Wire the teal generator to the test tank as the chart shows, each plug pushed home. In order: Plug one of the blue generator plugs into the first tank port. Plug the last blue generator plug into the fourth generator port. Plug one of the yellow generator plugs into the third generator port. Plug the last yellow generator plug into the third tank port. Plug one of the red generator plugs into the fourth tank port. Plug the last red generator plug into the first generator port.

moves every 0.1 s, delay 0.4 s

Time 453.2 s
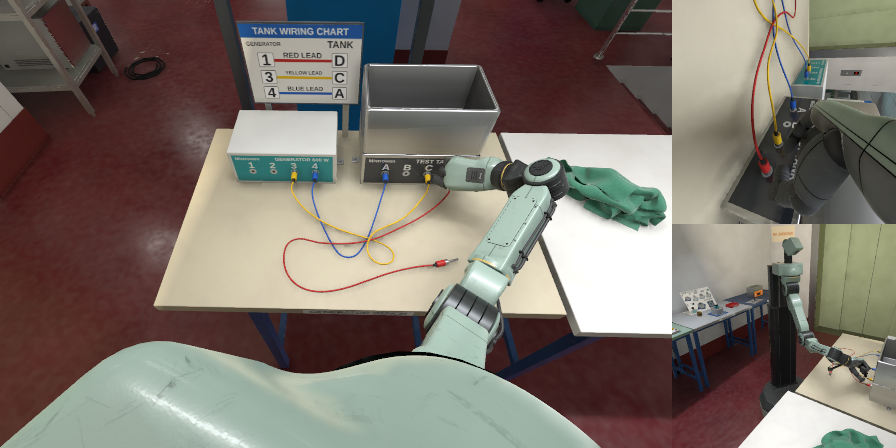C555 R575669404509564576400504509011t523535629i524577631m508553587r487550577e550644294 E539555

R490504468500521501500
R489505465500523500500
R488504462501526500500
R487504459501527500500
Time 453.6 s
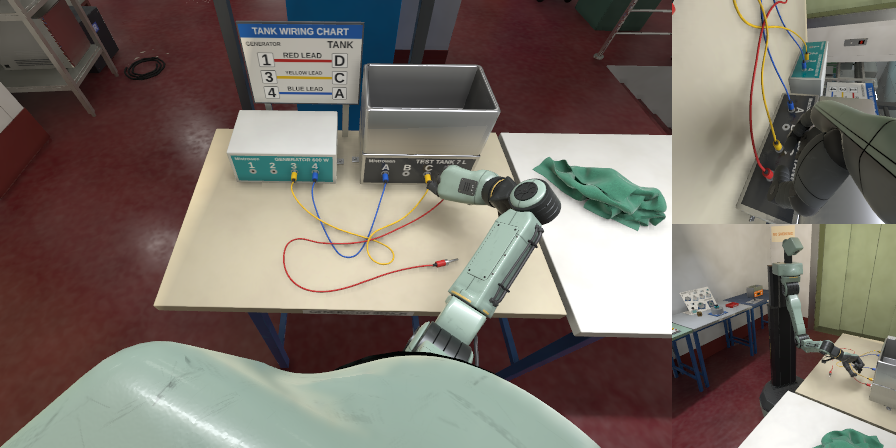C555 R573668393526564572405503531013t522534629i524579631m508552589r487548579e539657281 E539555

R486504459501527500500
R488504461500526500500
R489505464500524500500
R490507469500522500500
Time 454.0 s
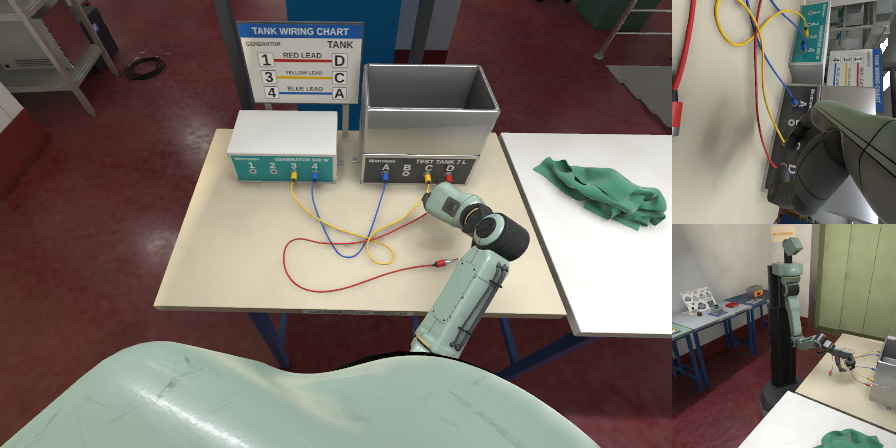C555 R569670376549565559422502563013t522533629i523579631m508553589r487548580e524667263 E539555

R492511475500518499500
R495515482500512499500
R497517490500506500500
R499515496500503500500
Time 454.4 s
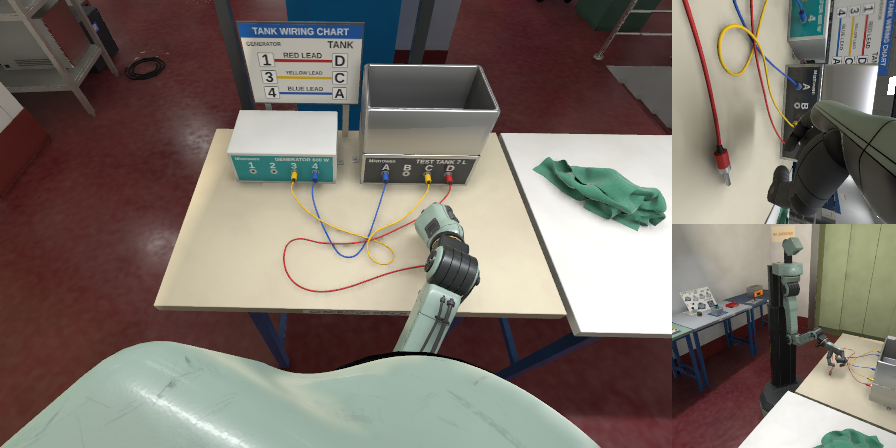C555 R565672358567565536453500588013t522533629i523579631m508553589r487548580e510672244 E539555

hold
R499502500
hold
hold
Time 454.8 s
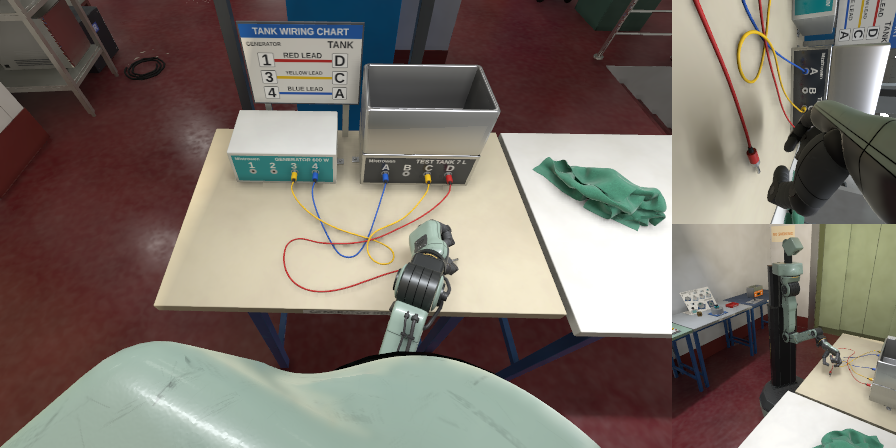C555 R563677349573564522471500596013t522533629i523579631m508553589r487548580e505672234 E539555

R502507501
R504515503500501500500
R503516503
R501513502
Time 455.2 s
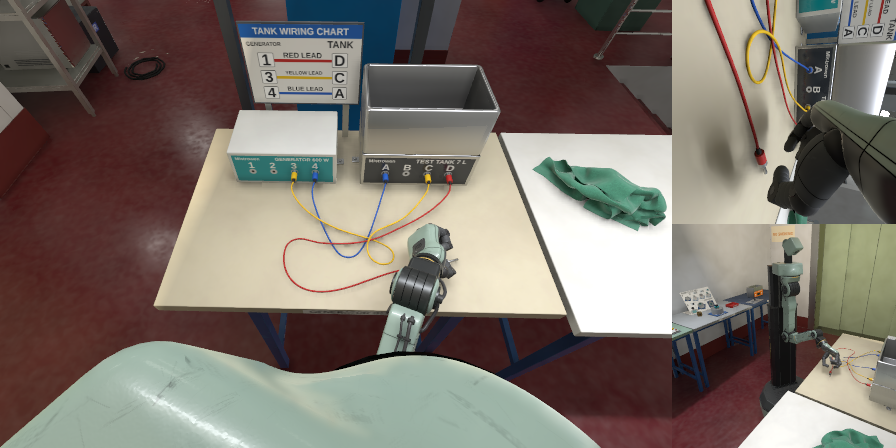C555 R563680348574564521472500596013t522533629i523579631m508553589r487548580e505672233 E539555

R501511500
R501510500
R500510500
R500509500
